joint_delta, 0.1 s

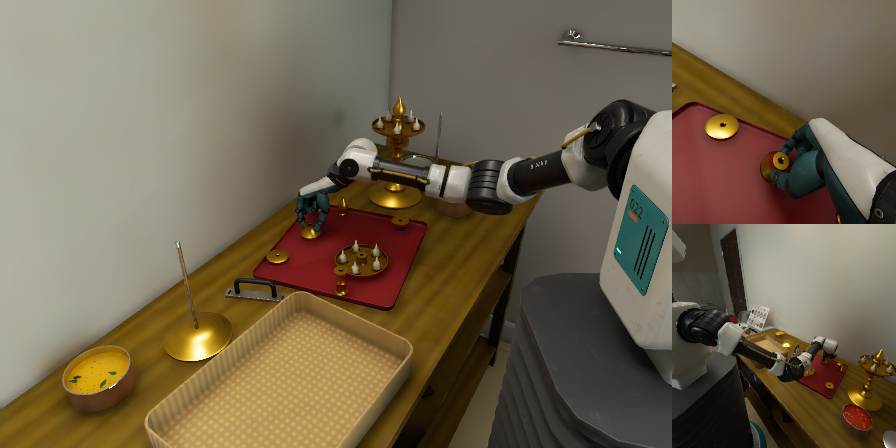R joints 25 46 68 50 -56 12, 533 -568 39, 12 23 -97, 91 -41 1, 12, tips 17 28 124, 15 65 125, 7 45 62, -10 42 56, -22 42 51. Torso joints 321. Base. Camera 423 505 728, 4 -84 -54, -100 -3 -2

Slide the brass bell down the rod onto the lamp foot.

R500503504501497503488t504530489i504470487m500500500r499501499l500500500 B500500500
